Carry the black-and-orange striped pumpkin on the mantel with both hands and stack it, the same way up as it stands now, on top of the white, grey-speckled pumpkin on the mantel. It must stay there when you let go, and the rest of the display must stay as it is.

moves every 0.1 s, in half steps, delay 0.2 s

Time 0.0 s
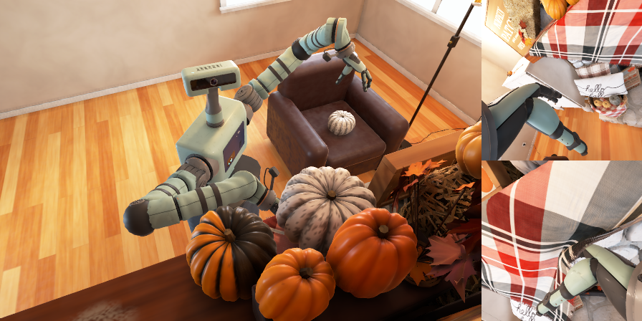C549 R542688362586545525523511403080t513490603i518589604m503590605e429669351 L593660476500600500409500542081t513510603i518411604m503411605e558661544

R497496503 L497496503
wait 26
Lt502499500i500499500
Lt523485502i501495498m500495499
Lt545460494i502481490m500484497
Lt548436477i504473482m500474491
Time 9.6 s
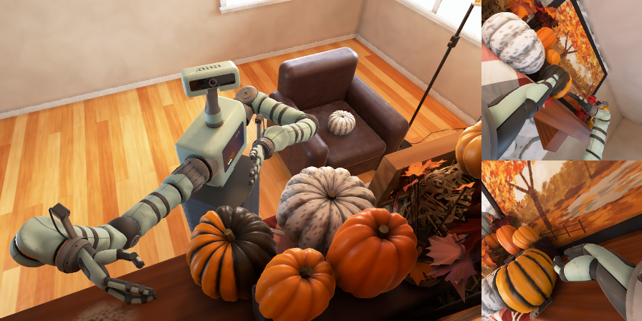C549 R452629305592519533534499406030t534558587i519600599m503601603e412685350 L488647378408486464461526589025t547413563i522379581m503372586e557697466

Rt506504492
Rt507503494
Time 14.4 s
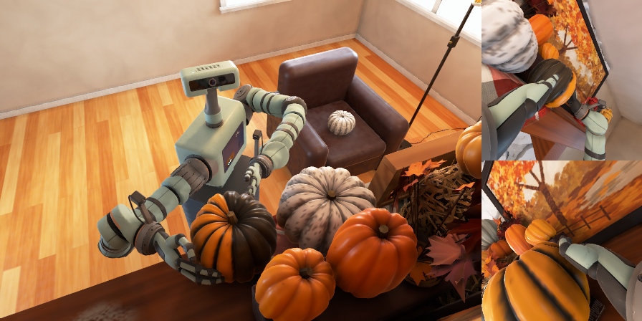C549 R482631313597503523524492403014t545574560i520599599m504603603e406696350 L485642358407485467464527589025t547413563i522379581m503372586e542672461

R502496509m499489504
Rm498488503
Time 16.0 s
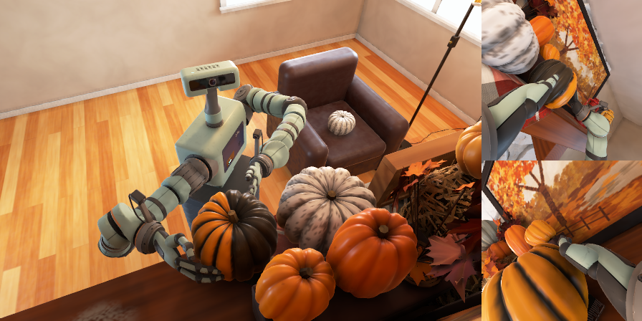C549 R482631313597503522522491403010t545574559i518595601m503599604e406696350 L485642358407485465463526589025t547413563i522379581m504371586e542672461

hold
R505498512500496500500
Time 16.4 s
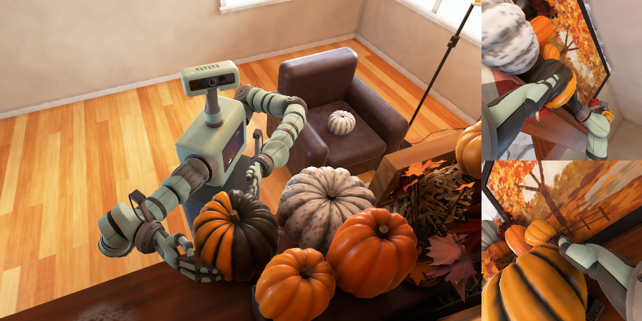C549 R482631313597503522522491403009t545574559i518595601m503598604e406696350 L485642358407485465462526589026t547413563i522379581m504369583e542672461

R501482526i500490504 L486486517
R499474533500498500500t499500500 L484480524497504500500m501503504
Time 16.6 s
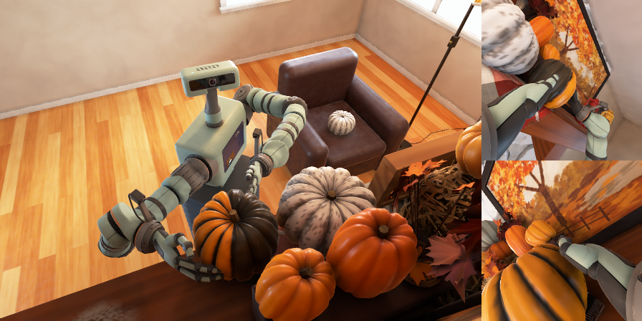C549 R482631313597503522522491403009t545574559i518595601m503598604e406697350 L485642358408485465462526589027t547413563i522379581m503368582e542672461

R495464541 L478468532496502498500
R493452548498498501500 L474460538495500497500m502505506
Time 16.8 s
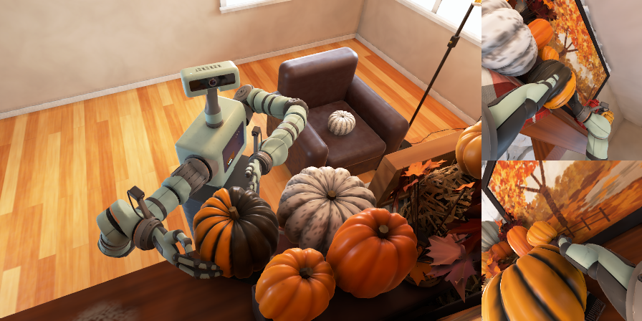C549 R481629315598503522522492403009t545574559i518594602m503598604e406696350 L485640359408485464461526588027t547413563i522379581m502367580e543674461

R496440551i500491503 L473450542495500497500m503506508
R499434551500498500500t499500500 L474442546493502498500m503507508
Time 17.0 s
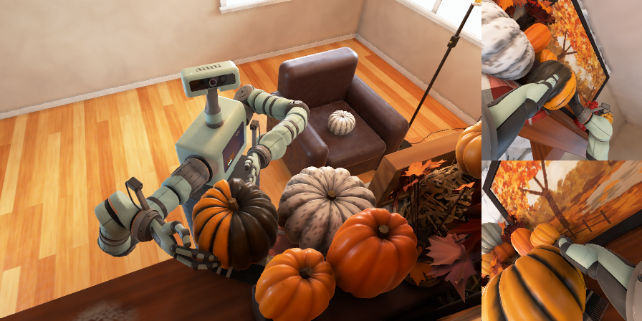C549 R480625318598503521521492403008t544574559i518593602m503597605e407694350 L484636362409484462459527587027t547413563i522379581m501366580e545677460

R505428549499500498500 L479438544493502498500m504507509
R510424546t501500500 L487434537495500497500m504507509
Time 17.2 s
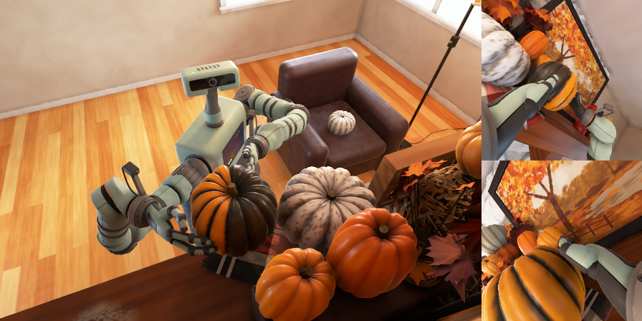C549 R479619322598503521521492403007t544575559i518593603m503597605e409691349 L484630365410484460457528586027t547413563i522379581m502367581e545680459

R521424543500500500500i500492503 L499432533493500495500m504508508
R531426537i500491503 L511436528493500495500m504508508e490424537
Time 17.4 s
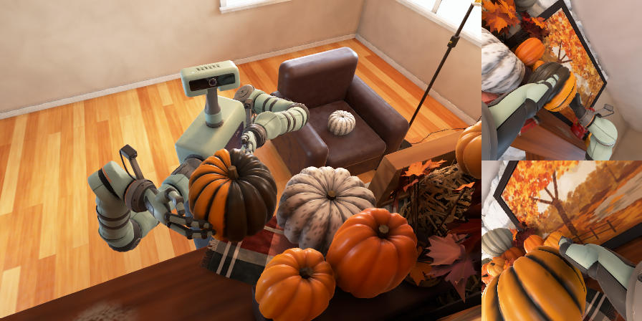C549 R480612326598503519519492402007t543575559i518592603m502596605e413685349 L483623369411483458455529584026t547413563i522379581m502369584e545678460

R547436531499500498500 L527444519495500497500m504509508e488418547
R560446525 L542454512495498497500m503505504e489430546
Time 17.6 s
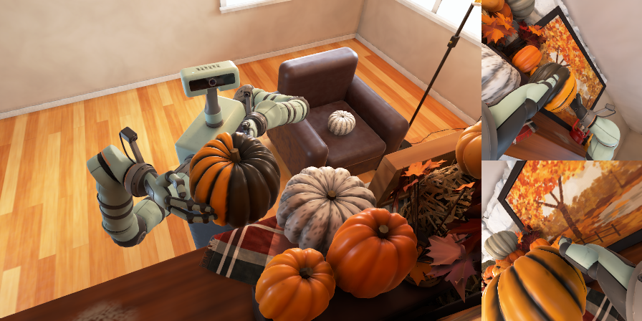C549 R482604329598503518518492402007t544575559i518593603m502597605e418679349 L485616371412483456453531583025t547413563i522379581m503372587e544673462

R572460517 L551468507493498498500e500480516
R580476511500500500500 L555486503493498498500m501501501
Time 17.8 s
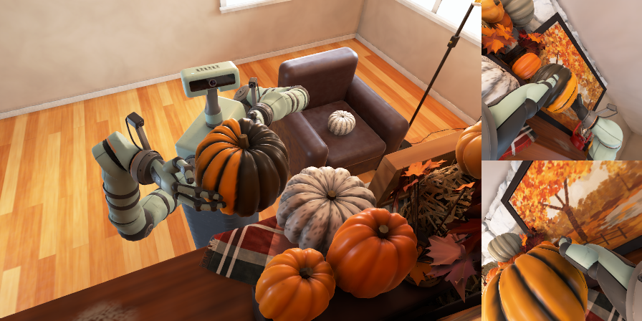C549 R487598330598503517517492402008t544575559i518594602m503598604e424673350 L490610372413483454451532581023t547413563i522379581m505375590e544665467

R583490505 L559502495495498497500m500500501
R584498502497500500500e538490499 L562508489496498495500m499500500
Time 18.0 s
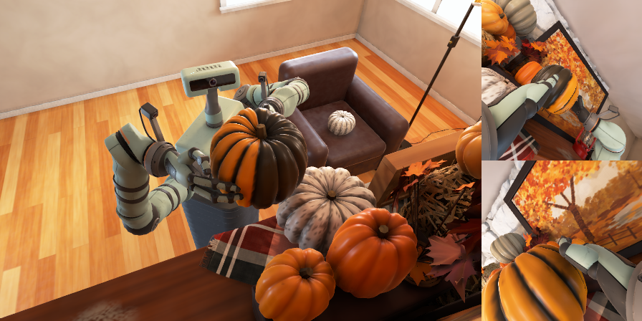C549 R494595331599503517517492402008t544575559i518594602m503597605e429668352 L497607372414482452449534579023t547413563i522379581m506375589e543660471

R582502501 L563510488496498495500
R581504502499500498500 L562510489495500497500m499503503
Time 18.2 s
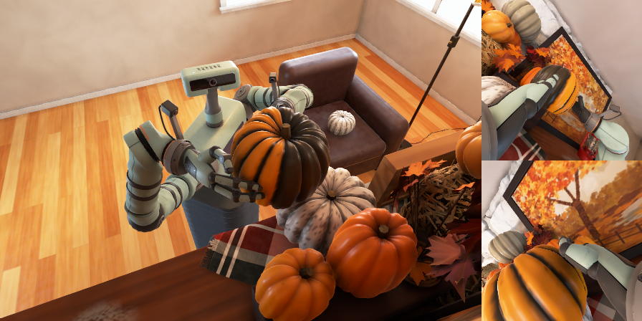C549 R503594330599503516516492402007t544575559i518593603m502596605e433666352 L505607370416482449446535577025t547413563i522379581m506372587e546665469

R572504507 L554510493495500497500m500504505
R562502508 L544508496496500495500m500503504
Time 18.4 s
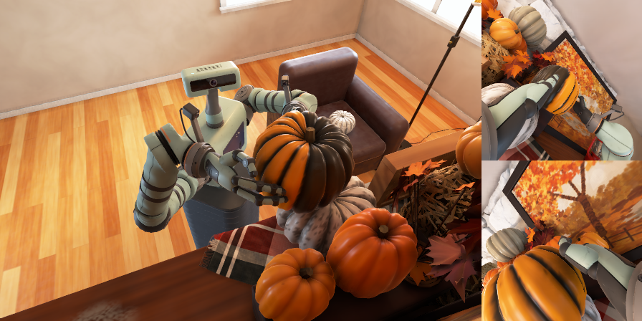C549 R512595328599503515515491401007t544575559i518592603m502596605e437665352 L513608368417482447444536575025t547413563i522379581m504371584e547670466

R552500508500500500500i499490503 L533506498496500495500
R542500509t501500500m501490502 L526506499m501507508
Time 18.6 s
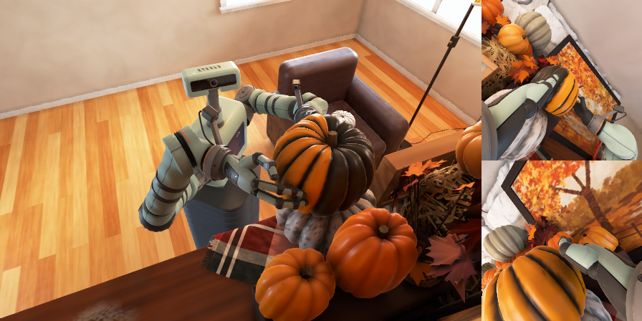C549 R519596328599503514514491401006t544575559i518592603m502596605e440664353 L521609367418481446443537573026t547413563i522379581m503369582e547674464

R532498510i500490503m501489502 L516504500497504497500
R523498509i500489503m501488502 L507502502m502508509
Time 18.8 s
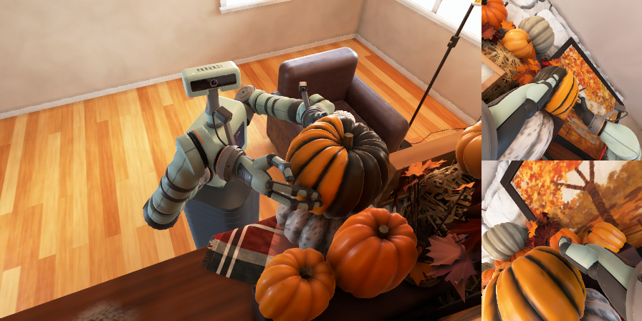C549 R524596327599503513513492401005t544575559i517591603m502595605e443663353 L525610366419481444442539571027t547413563i522379581m502368581e547676463

R515498511 L497500503
L491498505m502509510
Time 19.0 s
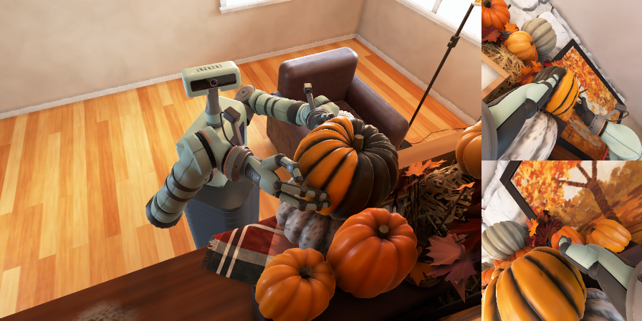C549 R527597327599503513513492401005t545575559i517590604m503594605e445663354 L528611365420480444441539571027t547413563i522379581m503368581e546677461

Rm500490503 L487498506500506497500
R505496515 Lm502510511
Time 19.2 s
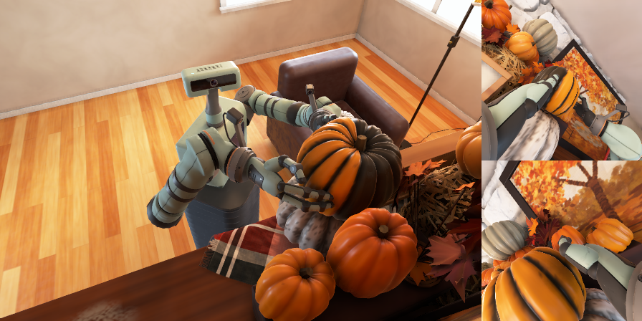C549 R528597327599503512513492401004t545575559i517589604m503593605e445662354 L529611365420480444441539571027t547413563i522379581m503368581e546678461

Rm500491502
Lm501511512
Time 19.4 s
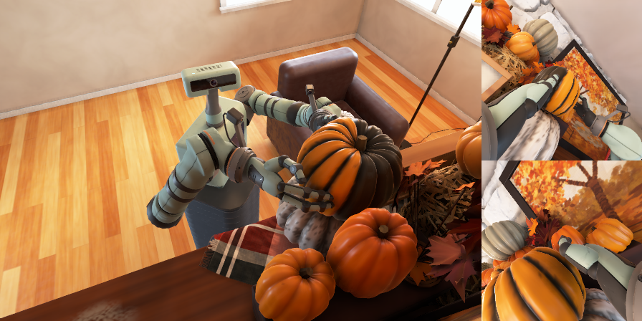C549 R528597327599503512512492401004t545575559i517589604m502593606e445662354 L529611365420480443440539570027t547413563i522379581m504368581e546678461

R502498514 L484498509m501512512
R498500513 L478502508m501512513
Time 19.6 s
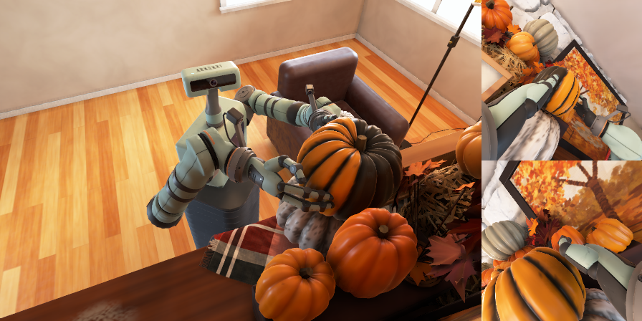C549 R528597327599503512512492401004t545575559i517589604m502593606e446662354 L529611365420480443440539570027t547413563i522379581m504368582e546678461

R495502512 L475504505m500513513
R496504514 L475504505
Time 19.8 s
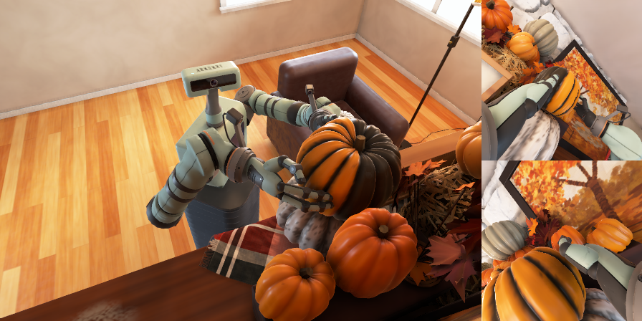C549 R527597327599503512512492401004t545575559i517589604m502593606e445663354 L529611365420480443440539570026t547413563i522379581m504370584e546678461

R499504514m501490502 L478506505
R505504515 L482506507
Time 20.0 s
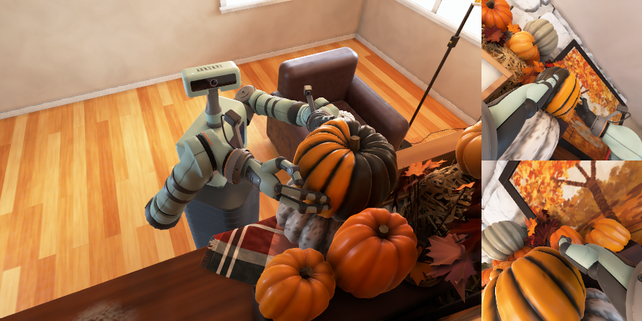C549 R526598326599503512512492401004t545575559i517590604m502594606e444663353 L528612365420480443440539570025t547413563i522379581m505371585e547678462

R507502515 L485504507m499511510
R507502515 L488502508
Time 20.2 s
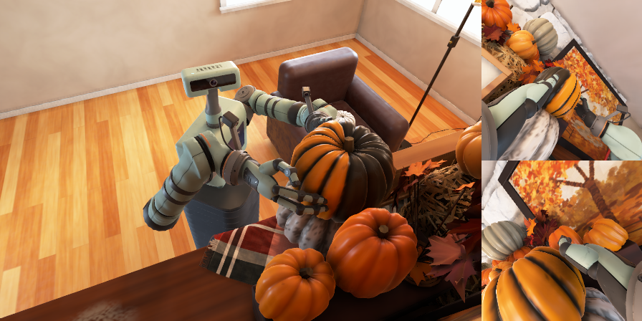C549 R525599326599503512512492401005t545575559i517590604m503594605e443664353 L527613364420480443440539570025t547413563i522379581m505372586e547679462

Ri499489503 L487502506m497510509
hold
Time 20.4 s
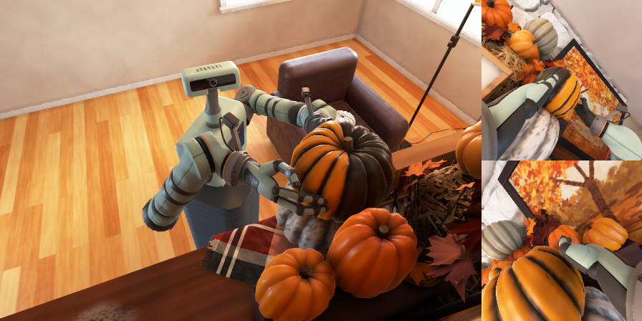C549 R526599326599503512512491401005t545575559i518590604m503594605e443664352 L527613365420480443440539570024t547413563i522379581m506372587e548679462

Rm499490502 Lm496509508
hold
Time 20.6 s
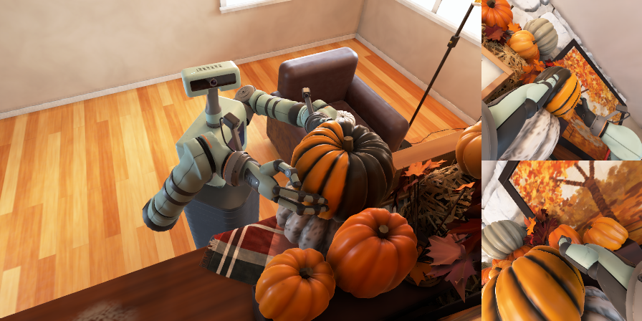C549 R526599327599503512512491401005t545575559i518590604m504594605e442664352 L528613365420480443440539570024t547413563i522379581m506373588e548680462

Lm496507507
Lm496506506
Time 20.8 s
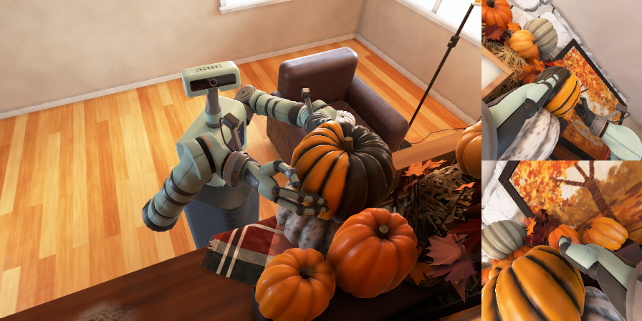C549 R526599326599503512512491401005t545575559i518590604m504594605e442664352 L527613365420480443440539570024t547413563i522379581m505374588e548680462

hold
Lm497506506
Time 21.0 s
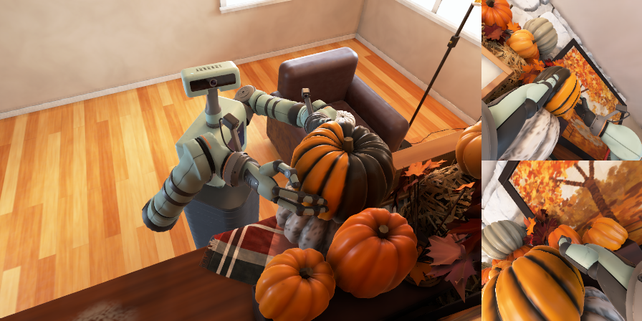C549 R526599326599503512512491401005t545575560i518590604m504594605e442664352 L527613365420480443440539570024t547413563i522379581m504373588e548680462

Lm497505505
hold
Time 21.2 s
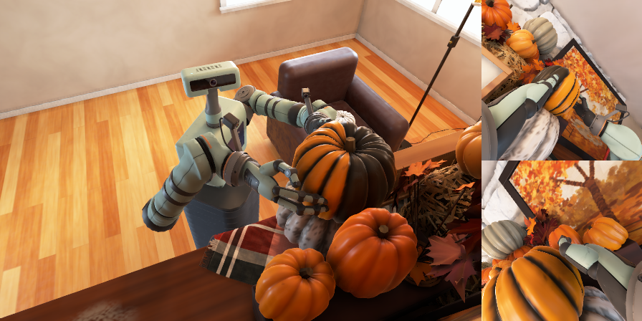C549 R526599327599503512512491401005t545575560i518590604m504594605e443664352 L527613365420480443441539570024t547413563i522379581m503373588e548680462

L488498505500506497500
Lm499505505
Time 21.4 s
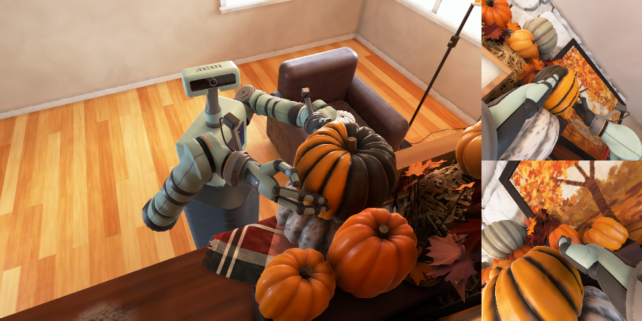C549 R526599327599503512513491401005t545575560i518590604m504594606e443664352 L527613365420480444441539570024t547413563i522379581m502373588e548680462

Lm500505505
Rm499489502
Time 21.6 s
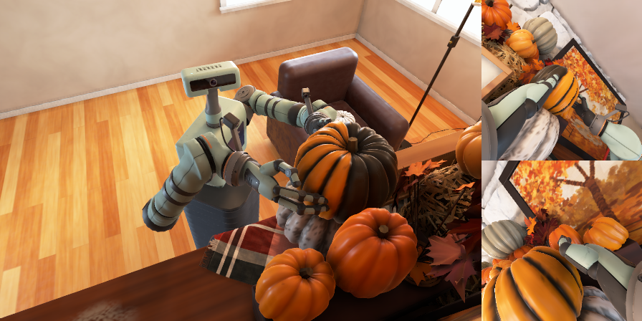C549 R526599327599503512513491401004t545575560i518590604m504594606e443664352 L527613365420480443441540570024t547413563i522379581m501373588e548680462

Lm501505504
Rm499489502 Lm501504504
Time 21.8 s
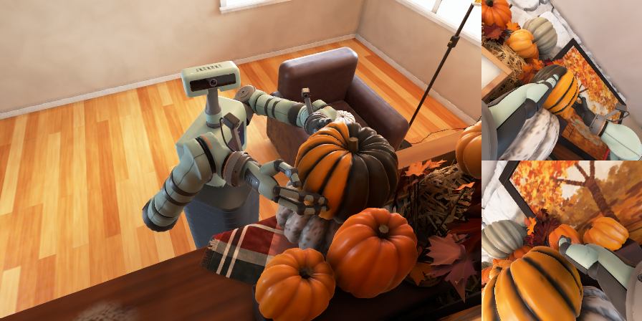C549 R526599327599503513513491401004t545575560i518589604m504594606e443664352 L527613365420480444441539570024t547413563i522379581m501373587e548680462

Lm502504504
hold
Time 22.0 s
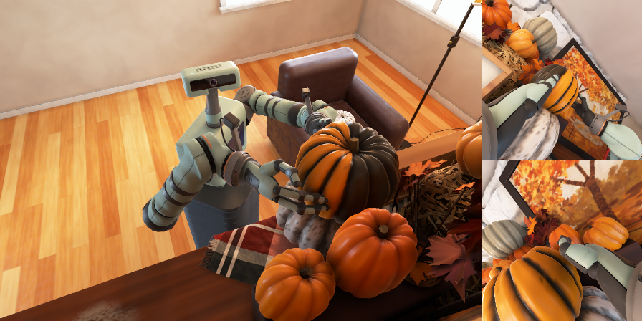C549 R526599327599503513513491401004t545575560i518589604m503593606e443664352 L527613365420480444441539570025t547413563i522379581m502372587e548680462

hold
Lm502505505
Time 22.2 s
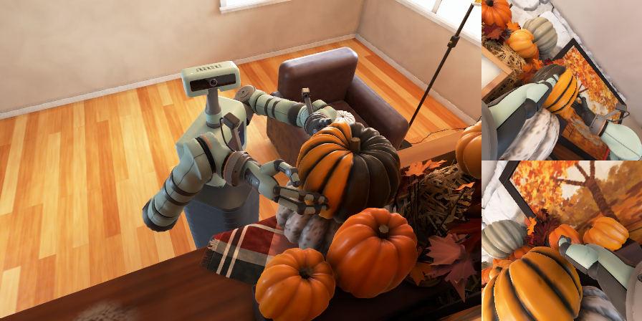C549 R526599327599503513513491401003t545575559i518588604m503592606e443664352 L527613365420480444441539570025t547413563i522379581m502371586e548680462

Ri501505498m500507499
Ri502507497m500515495 Lm502505505
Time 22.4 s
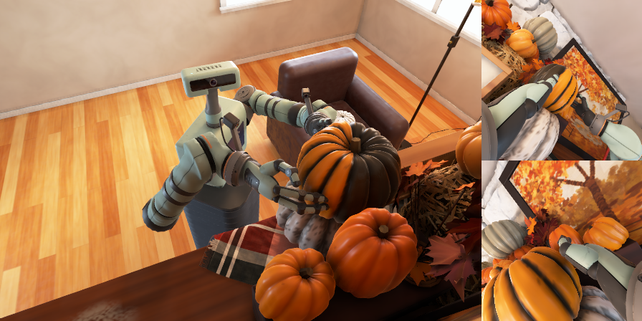C549 R526599327599503513513491401003t545575559i518588604m503592606e443664352 L527613365420480444441539570025t547413563i522379581m502371586e548680462

Ri502506497m500515494
Ri503505497m500514493 Lm502503503
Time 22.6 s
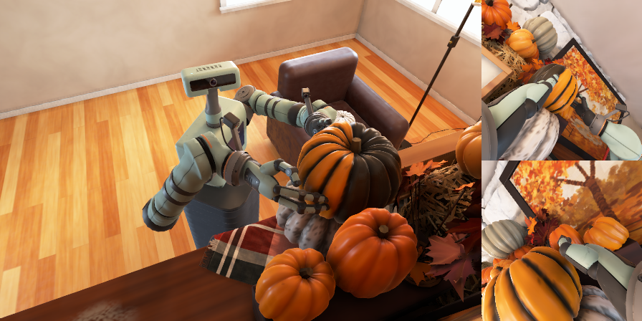C549 R526599327599503513513491401007t545575559i519591603m504596605e443664352 L527613365420481444441539571024t547413563i522379581m503373587e548680462

Ri503505496m500513493 Lm501502502
Rt499500500i502505496m500508496 Lm500501501
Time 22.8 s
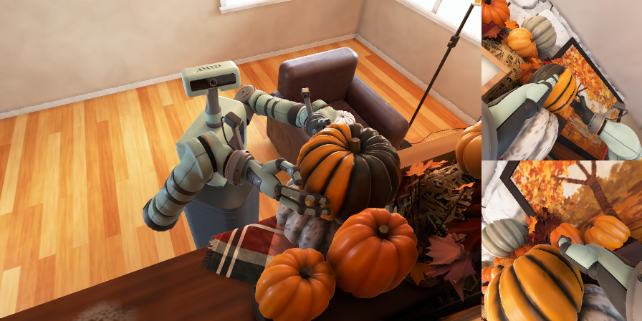C549 R527600328599503514514491401014t545575559i520596601m504606601e443664352 L526613365419481445442540571023t547413563i522379581m504375589e547680461

Ri500510494m500506497 Lm499496497
Ri499513492m500504498 Lm499495495
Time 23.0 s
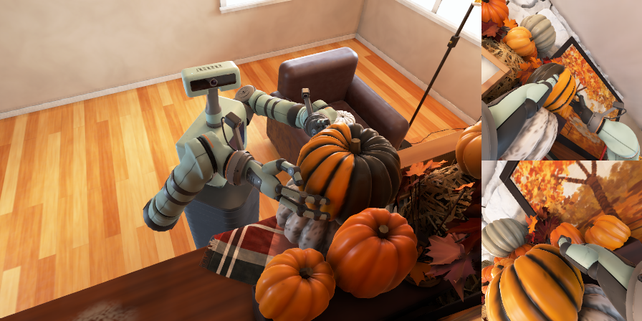C549 R527600327599503514514491401019t545575559i522599599m503615597e443664352 L526613365418481445443540572023t547413563i522379581m505376591e547680461

Ri499511493m500503498
Rt499500500i500507494
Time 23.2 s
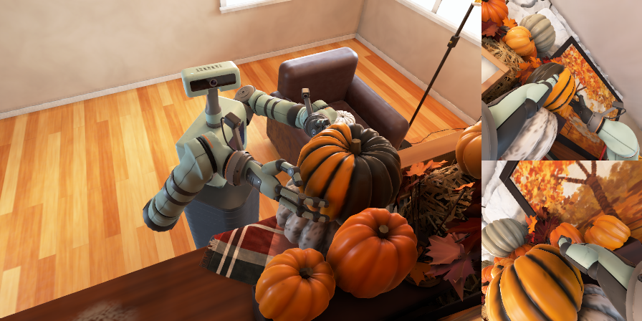C549 R527600327599503514514491401024t545575559i522605595m503618596e443664352 L526613365418481446443540572024t547413563i522379581m505373589e547680461

Ri500503497 Lm499500500
Rt499500499 Lm499501500
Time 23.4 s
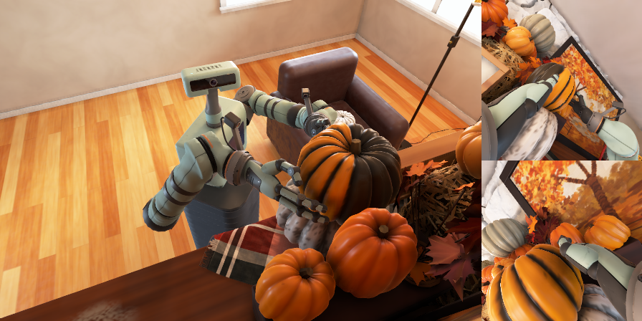C549 R527600328599503514514491401029t545574559i521612590m503620594e443664352 L526613365418481446443540572024t547413563i522379581m504373588e547680461

Rt501501498
Rt502501498
